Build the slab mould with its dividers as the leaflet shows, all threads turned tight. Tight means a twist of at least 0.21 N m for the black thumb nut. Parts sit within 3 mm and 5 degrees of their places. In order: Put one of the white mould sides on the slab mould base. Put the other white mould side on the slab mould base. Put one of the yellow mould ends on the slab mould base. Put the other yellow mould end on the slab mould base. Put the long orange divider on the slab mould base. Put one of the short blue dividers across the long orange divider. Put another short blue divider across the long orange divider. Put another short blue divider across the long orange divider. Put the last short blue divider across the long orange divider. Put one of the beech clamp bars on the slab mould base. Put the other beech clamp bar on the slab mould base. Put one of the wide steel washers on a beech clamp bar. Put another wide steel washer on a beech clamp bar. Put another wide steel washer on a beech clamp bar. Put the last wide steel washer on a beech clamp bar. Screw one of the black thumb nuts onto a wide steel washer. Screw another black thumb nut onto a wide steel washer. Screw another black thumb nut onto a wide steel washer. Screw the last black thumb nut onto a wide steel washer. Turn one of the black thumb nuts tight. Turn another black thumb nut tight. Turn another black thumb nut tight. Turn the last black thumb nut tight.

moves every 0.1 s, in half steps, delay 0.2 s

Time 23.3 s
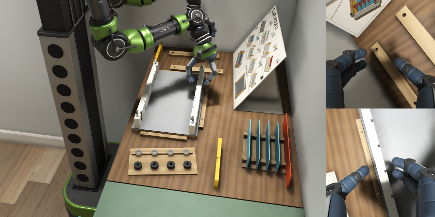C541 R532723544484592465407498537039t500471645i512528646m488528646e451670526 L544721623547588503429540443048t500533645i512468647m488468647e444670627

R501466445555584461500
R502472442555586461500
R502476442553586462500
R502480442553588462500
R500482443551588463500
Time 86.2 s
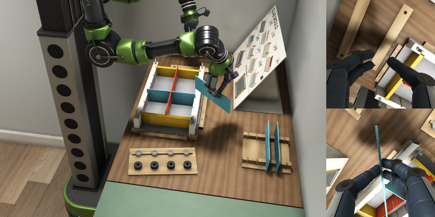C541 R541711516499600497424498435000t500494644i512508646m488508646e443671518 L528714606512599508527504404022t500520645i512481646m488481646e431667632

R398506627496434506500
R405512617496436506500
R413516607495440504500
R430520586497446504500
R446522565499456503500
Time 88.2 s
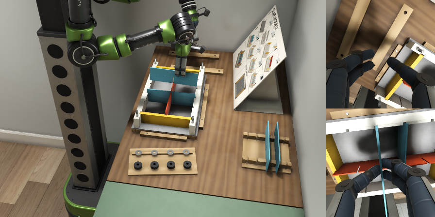C541 R514718551495600494483493402000t500494644i512508646m488508646e430671516 L528714606512599508527504404022t500520645i512481646m488481646e431667632

R504508498
R504510498
R502514499
R496520502498500496500
R494524501498500492500
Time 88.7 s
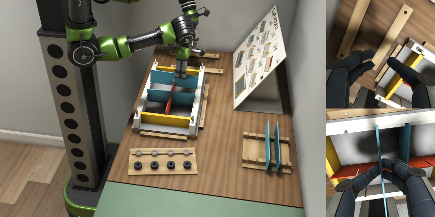C541 R514722551495600494483493402000t500494644i512508646m488508646e430671516 L527714606512599508527504404022t500520645i512481646m488481646e431667632

R492532502
R494538501
R496542500t500522487m500480490
R496542502
R498530501
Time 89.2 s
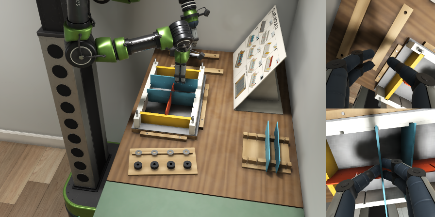C541 R514728551499600493483493402000t500494644i512507646m488508646e428671516 L527714606512599508527504404022t500520645i512481646m488481646e431667632

hold
hold
hold
Rt500517491i500484492m500484493
Rt500506498i500494498m500495498
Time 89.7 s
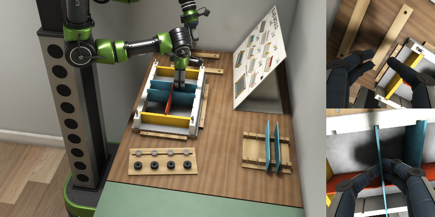C541 R514732551499600493483493402000t500493645i512508646m488509646e428671516 L527714606512599508527504404022t500520645i512481646m488481646e431667632

Rt500499500i500501500m500501500
Rt500498500i500502500m500502500
Rt500497500i500503500m500503500
Rt500496500i500504500m500504500
Rt500493500i500505500m500505500
Ri500503500m500503500
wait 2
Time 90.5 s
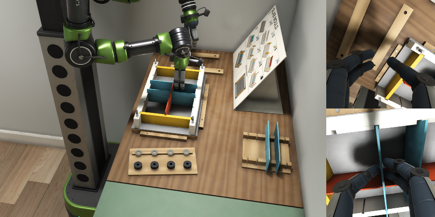C541 R514732551499600493483493402007t500489645i512513646m488513646e428671516 L528714606512599508527504404022t500520645i512481646m488481646e431668632

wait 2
R498496501
R497480499
R499460498499502498500
R509442487500510500500
R522436472502524499500
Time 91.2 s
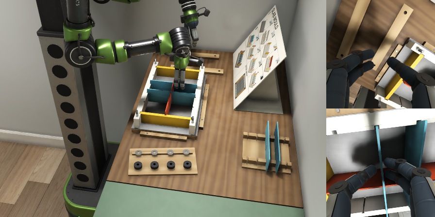C541 R514731551499600493483493402012t500484645i512514646m488514646e428670516 L528714606512599508527504404022t500520645i512481646m488481646e431667632

R548448442502540499500
R573464415504552498500
R591480393504560498500
R600490383504564498500
R604494378503564496500
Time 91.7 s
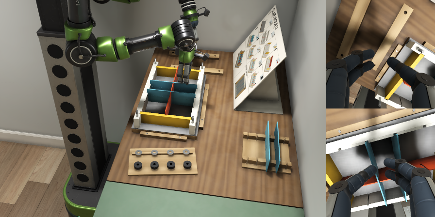C541 R520721544498600495465495406012t500484645i512514646m488514646e430671517 L527714606512599508527504404022t500520645i512481646m488481646e431667632

R605498376501562497500
R605500376501562497500
R605500376501562497500
R603502377500562496500
R605504376500562496500
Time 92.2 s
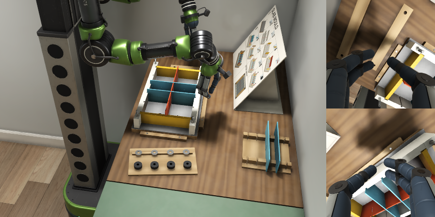C541 R541720520498600499429497429012t500484645i512514646m488514646e444671518 L528714606512599508527504404022t500520645i512481646m488481646e431667632

R604506378499562494500
R606508377499562494500
R604510378499562494500
R602512379499562494500
R597516386499560494500
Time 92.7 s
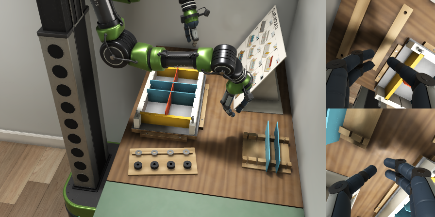C541 R564722493500600501405500469012t500484645i512514646m488514646e466667511 L528714606512599508527504404022t500520645i512481646m488481646e431667632

R589518397499558494500
R572520418498552496500
R553522440498544496500
R531516468498528496500
hold
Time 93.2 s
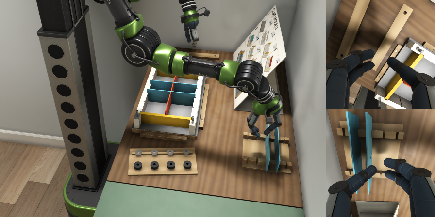C541 R581725473503600501400503506013t500484645i512514646m488514646e481661504 L528714605512599508527504404022t500520645i512481646m488481646e431667632

R503502496
R498500501
hold
hold
R499516503497500499500
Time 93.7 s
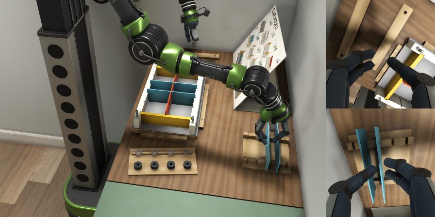C541 R585727469504600500402504518013t500484645i512514646m488514646e486658502 L527714606512599508527504404022t500520645i512481646m488481646e431667632

R500534504496500497500
R498546505
R497546504
R498532501
hold
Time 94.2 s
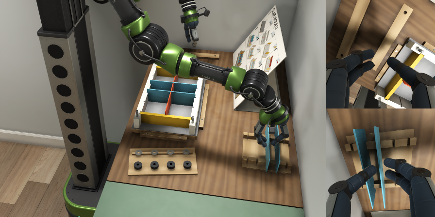C541 R585731469505600498402505518013t500484645i512514646m488514646e486658502 L528714605512599508527504404022t500520645i512481646m488481646e431667632

hold
hold
hold
Rt500503500i500496500m500497500
Rm500496500
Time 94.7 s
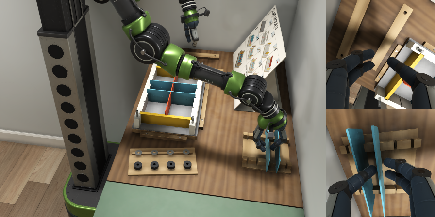C541 R585736469505600498402505518013t500484645i512514646m488514646e487657502 L528714605512599508527504404022t500520645i512481646m488481646e431667632

Rt500504500i500495500
Rt500504500i500495500m500496500
Ri500495500m500496500
Rt500504500i500495500m500496500
Rt500502500i500499500m500496500
Rt500499500m500498500
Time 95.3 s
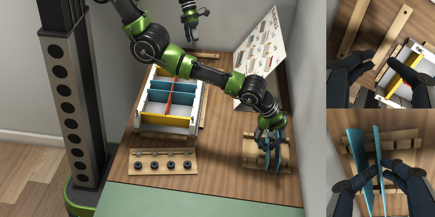C541 R585736469505600498402505518002t500489645i512508647m488510646e487657502 L528714605512599508527504404022t500520645i512481646m488481646e431667632

Rt500509496i500492496m500494497
Rt500519490i500484492m500487493
R498496501t500526485i500479489m500481490
R498484501
R497466504500498500500t500523486
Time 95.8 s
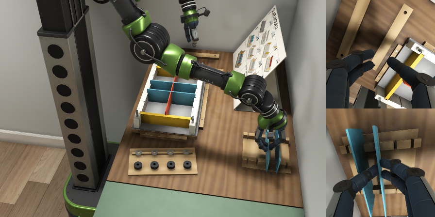C541 R585736469505600498402505518000t500491645i512506646m488507646e487657502 L528714605512599508527504404022t500520645i512481646m488481646e431667632

R494442505500494500500
R487424510500486500500
R463418524501472502500
R436420543502456504500
R404432565501440506500
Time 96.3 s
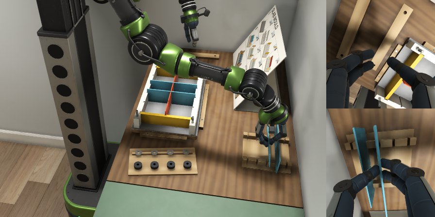C541 R585729469505600498401505515000t500493644i512506646m488507646e484659503 L528714605512599508527504404022t500520645i512481646m488481646e431667632

R383442579499430507500
R367454589499426507500
R361464594499424507500
R360474597499424507500
R358482597497422508500
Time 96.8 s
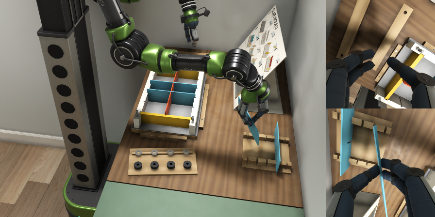C541 R567715481502600499403502477000t500493644i512506646m488507646e468666508 L527714605512599508527504404022t500520645i512481646m488481646e431667632

R358488597497422508500t500521488i500479489m500481490
R358492597497422508500
R358496597497424508500
R358502597497424508500
R364508592494426507500
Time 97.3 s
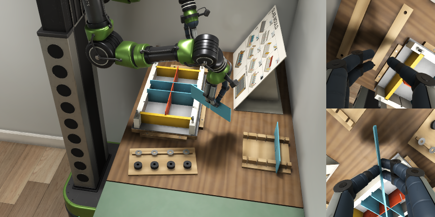C541 R540711500499600497427497431000t500493644i512506646m488507646e447671517 L528714606512599508527504404022t500520645i512481646m488481646e431667632

R376514584495428504500
R401520566495436504500
R425522548497448504500
R456518529499466503500
R478510515
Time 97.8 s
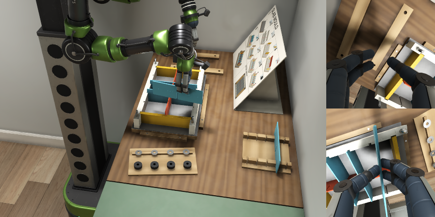C541 R514713518499600492469492405000t500493644i512506646m488507646e426670522 L527714606512599508527504404022t500520645i512481646m488481646e431667632

hold
hold
hold
R496502497496502500500
R496506495492504497500
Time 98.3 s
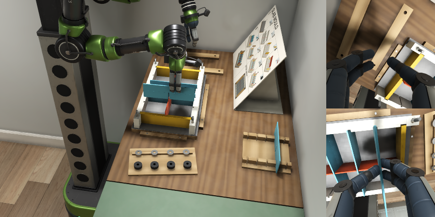C541 R509715521499600491484491402000t500493644i512506646m488507646e422670522 L528714606512599508527504404022t500520645i512481646m488481646e431667632

R496512497492504497500
R497516499494504496500
R498520501
R497520499498500496500
R497520499
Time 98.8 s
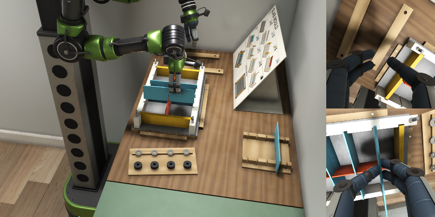C541 R509717521500599487482487403000t500493644i512506646m488507646e421669521 L527714606512599508527504404022t500520645i512481646m488481646e431667632

R497518499
R496514502
R495508503
R494510501
R496514500m500480489
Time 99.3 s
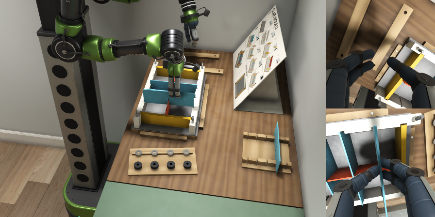C541 R508721521501599487482487403000t500493644i512506646m488506646e419669522 L527714606512599508527504404022t500520645i512481646m488481646e431667632

R500522500500500504500
R504528500502500508500
R504536500
R502540499
R500544500501500502500
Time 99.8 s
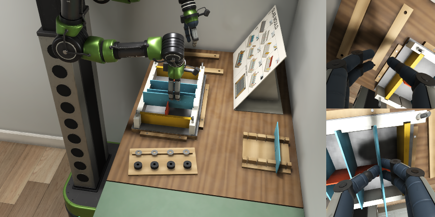C541 R509726521498599487482487402000t500493644i512506646m488506646e421669521 L527714606512599508527504404022t500520645i512481646m488481646e431667632

R500542500
R498530501
hold
hold
hold
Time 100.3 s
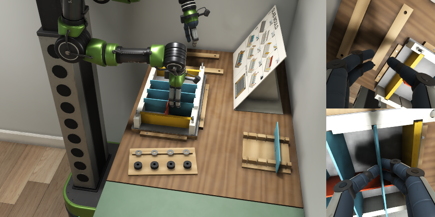C541 R509733521497599488482487402000t500493644i512506646m488506646e422670521 L527714606512599508527504404022t500520645i512481646m488481646e431667632

Rt500516492i500484492m500485492 L511468499499500494500
Rt500505498i500494498m500495498 L524436495497500488500
Rt500499500i500501500m500501500 L547404491497500479500
R499500498t500498500i500502500m500502500 L563394488495500476500
R499484498t500497500i500503500m500503500 L570410489496500473500
R500462500t500496500i500503500m500503500 L566438491496500473500
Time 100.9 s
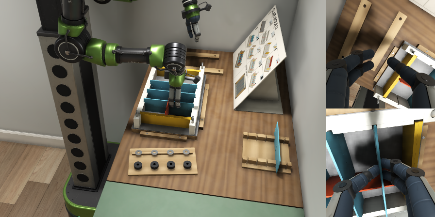C541 R509733521498599488482487402000t500491644i512507647m488508646e422669521 L532705605519598506528501404022t500520645i512481646m488481646e434668632

R502432504499498498500i500503500m500503500 L546468494
R504412509499496494500i500504500m500503500
R513392523498492486500t500499501i500504500m500503500
R523380536498486477500t500498501 L500496500499500498500
R535376546498482472500 L497498499
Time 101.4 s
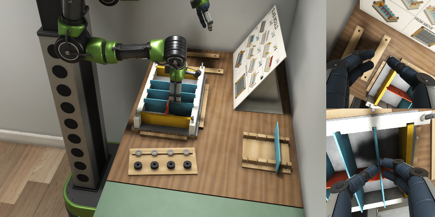C541 R509724521499599487483487402007t500487644i512511646m488511646e421669521 L543695603532595505527496404022t500520645i512481646m488481646e439670631

R539384550499480470500
R539412550499482470500m500501500
R534442544500482471500
R521470530501488479500
hold
